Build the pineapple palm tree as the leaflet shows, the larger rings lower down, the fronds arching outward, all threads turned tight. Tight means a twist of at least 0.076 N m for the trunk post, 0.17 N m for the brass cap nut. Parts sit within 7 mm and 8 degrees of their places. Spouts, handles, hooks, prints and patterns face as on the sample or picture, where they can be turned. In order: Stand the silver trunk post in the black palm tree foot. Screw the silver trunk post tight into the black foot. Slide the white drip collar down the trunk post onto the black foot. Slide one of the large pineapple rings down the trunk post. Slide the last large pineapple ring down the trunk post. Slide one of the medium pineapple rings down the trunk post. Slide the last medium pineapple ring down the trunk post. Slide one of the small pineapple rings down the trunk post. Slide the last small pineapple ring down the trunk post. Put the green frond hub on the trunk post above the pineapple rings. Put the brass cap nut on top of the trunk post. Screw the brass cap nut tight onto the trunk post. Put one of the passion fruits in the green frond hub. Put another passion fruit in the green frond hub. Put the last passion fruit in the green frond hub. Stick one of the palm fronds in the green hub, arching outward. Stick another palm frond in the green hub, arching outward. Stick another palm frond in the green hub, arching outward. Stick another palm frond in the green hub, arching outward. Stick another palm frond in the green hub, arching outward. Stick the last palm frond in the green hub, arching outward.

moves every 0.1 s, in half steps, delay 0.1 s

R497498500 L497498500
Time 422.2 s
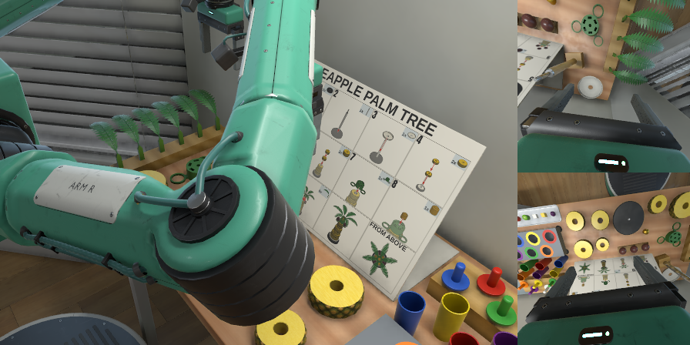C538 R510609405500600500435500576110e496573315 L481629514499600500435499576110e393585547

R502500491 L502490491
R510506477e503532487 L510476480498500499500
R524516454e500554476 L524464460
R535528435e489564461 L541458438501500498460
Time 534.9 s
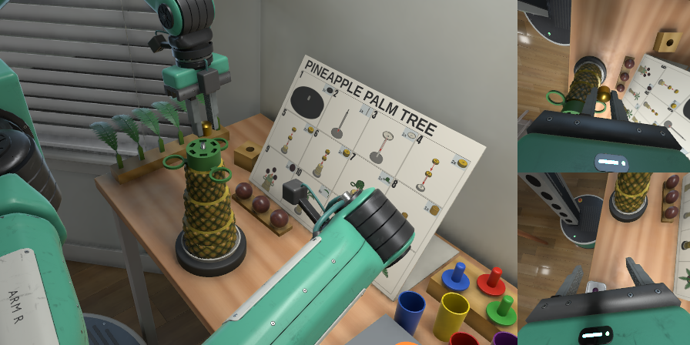C538 R509647364456585529556500583083e467607282 L477627438509599490571500571024e408547508

L514452427500450500500e507462416
L514470430500458500500e512478420
L509482441498466499500e511486433
L504488456498476499500e511498454
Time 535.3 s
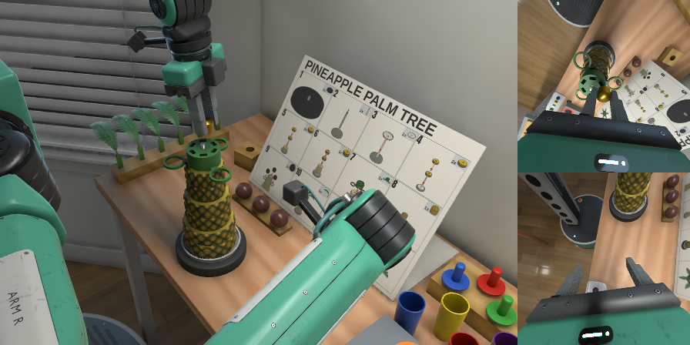C538 R509648364456585529556500583083e467607282 L480618423512599495541500591024e408538491

L501490472498486499500e513506476
Le511508491
hold
L497500500500500500500
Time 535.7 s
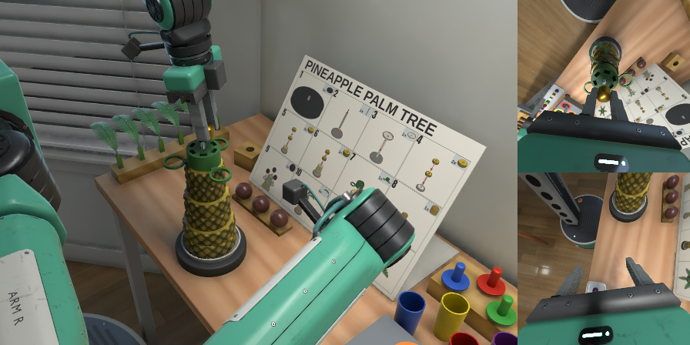C538 R509647364456585529556500583083e467607283 L481617418513599495533500595024e410537485

hold
L494500500
L490500502
L487502502
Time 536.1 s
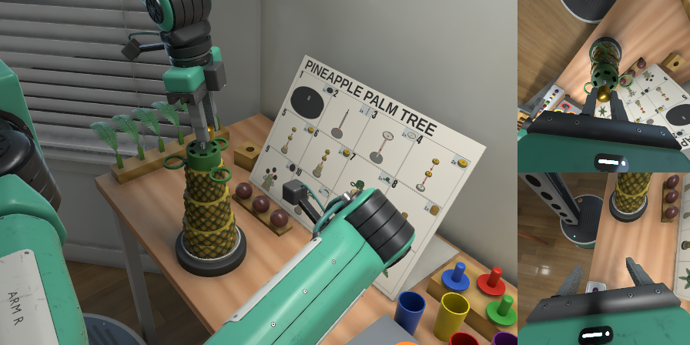C538 R509647364456585529556500583083e467607282 L481617418512599496533500595024e410537485

L487504502
L490506502
L493508502
L494510500
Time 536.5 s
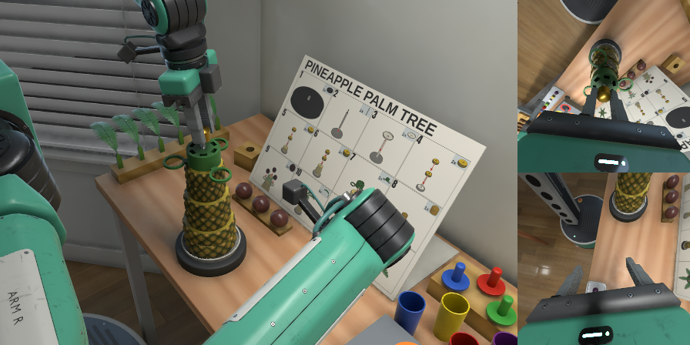C538 R509647364456585529556500583083e467607282 L479619418513599496533500595024e409537486

L497510500
L497508500
L497508500
L497510500
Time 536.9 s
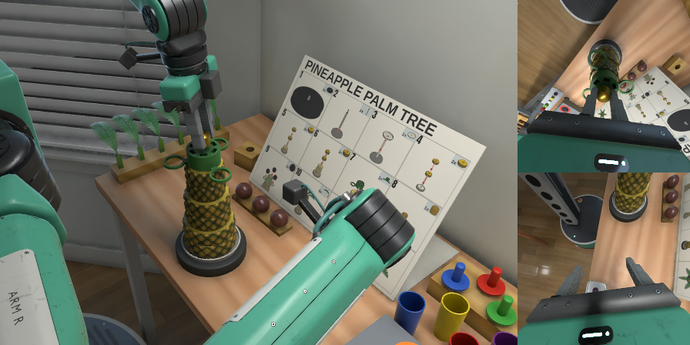C538 R509647364456585529556500583083e467607282 L479621418512599496533500595024e410538486

L497508500
L497498500
hold
hold
hold
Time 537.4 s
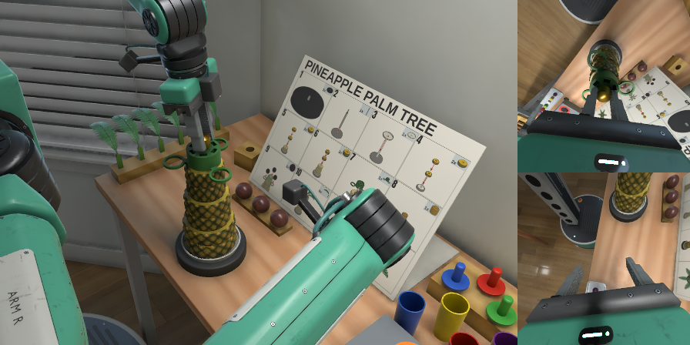C538 R509647364456585529556500583083e467607283 L479622418512599496533500595024e411538486

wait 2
L497498500500540500500
L496498499500580500500e526546544
L497498500500600500500
L496498499500608500500e532562539
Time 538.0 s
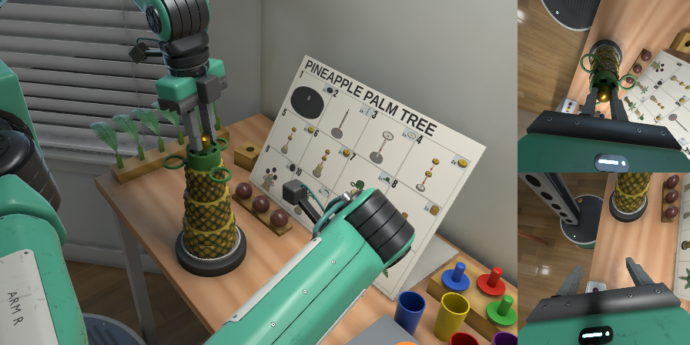C538 R509647364456585529556500583083e467607282 L479622418510599491566500575024e413543491

L496498499500610500500
L496498502501610498500e531562519
L496500502500610500500e530558508
L496500502500610500500
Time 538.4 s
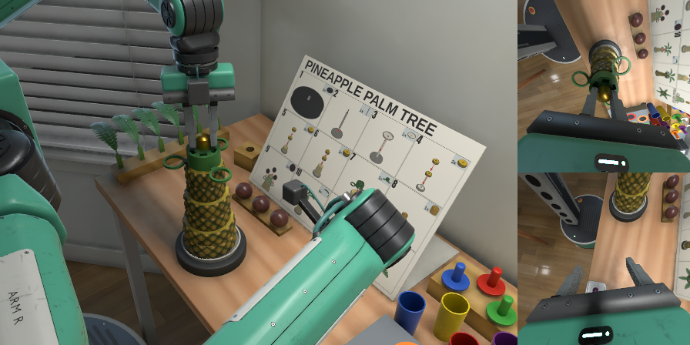C538 R509647364456585529556500583083e467607282 L478622418499599487600501502024e420556499

L496500502501612498500e526548491
L497500503501612498500
L497500503500610500500e521534479
L497500503500610500500
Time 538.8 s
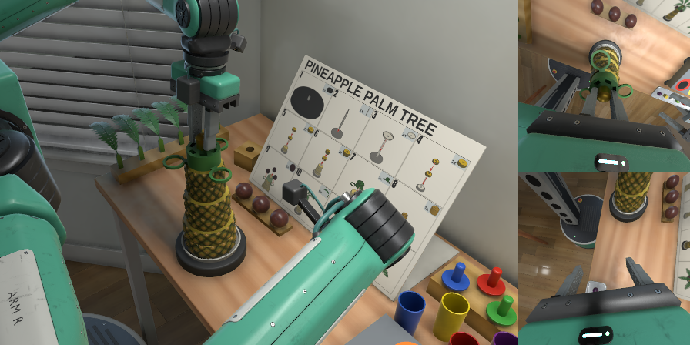C538 R509647364456585529556500583083e467607282 L478622418489599491568501427024e425567498

L499500504501610498500e517528478
L499500504501612498500e514520475
L499500504501612498500
L499500504501602498500e510512480
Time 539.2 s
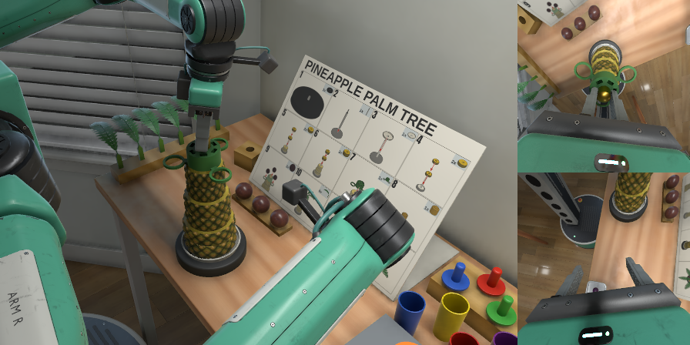C538 R509647364456585529556500583083e467607283 L478622418485599502491500400024e429572493

L500500503500564500500
hold
hold
hold
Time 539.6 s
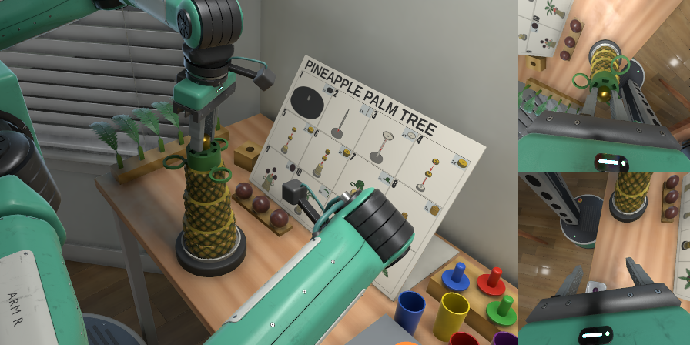C538 R509647364456585529556500583083e467607283 L478622418487599507454500411024e430574491

L497498500500500500500
hold
hold
hold
L497498500500500500500
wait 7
L497498500500500500510
hold
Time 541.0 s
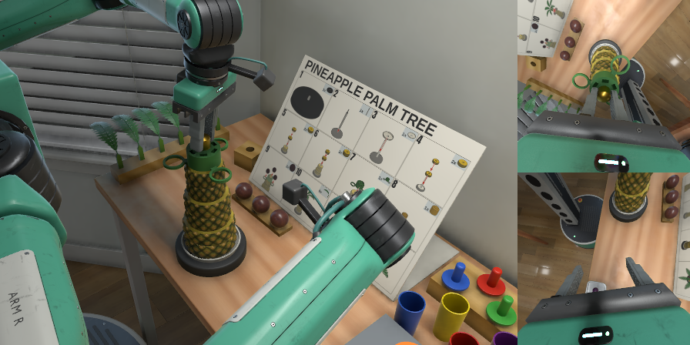C538 R509647364456585529556500583083e467607283 L478622418487599507453500412024e430574491

hold
hold
L497498500500500497500
L499500502493498486500
L502500501488496474500
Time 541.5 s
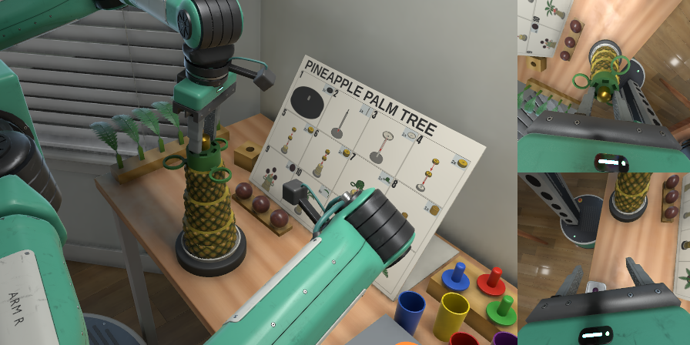C538 R509647364456585529556500583083e467607282 L478622418487599507453500412034e430574491

L500500503490478478500
L497500500497452492500e493490508
L498500499498424499500
L498498499500404500500e495480493
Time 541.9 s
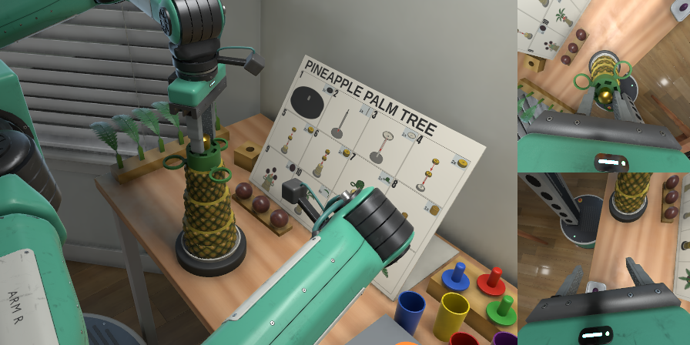C538 R509647364456585529556500583083e467608282 L478622419500600501470501404034e428573497

L497496500500394500500e491474495
L496496502498392499500e491470492
L496498502498392499500
L497498500500392500500e492472488
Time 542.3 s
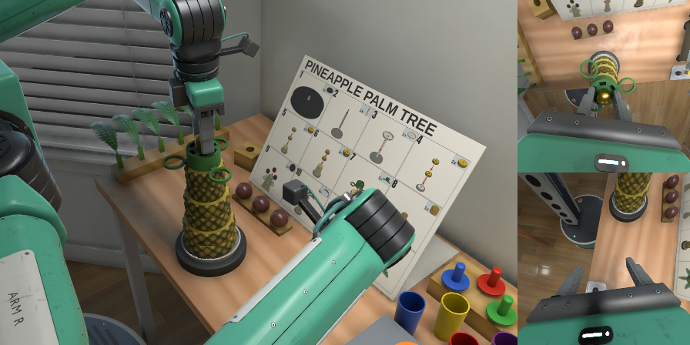C538 R509647364456585529556500583083e467607282 L479622418500600501545501411034e426567496

L496498499499392502500
L496498499498392499500e489468485
L497498500498392499500
L497496500500392500500e487466481
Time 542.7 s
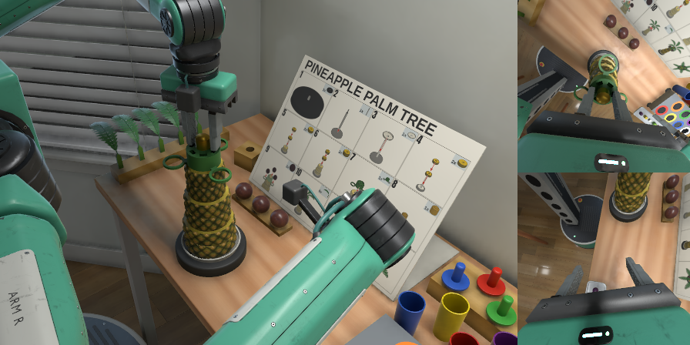C538 R509648364456585529556500583083e467607282 L479623418500600501596500472034e423561494

L497498500500392500500
L497498500498392499500e486464480
L496498502498392499500
L496498502500392500500e484464473
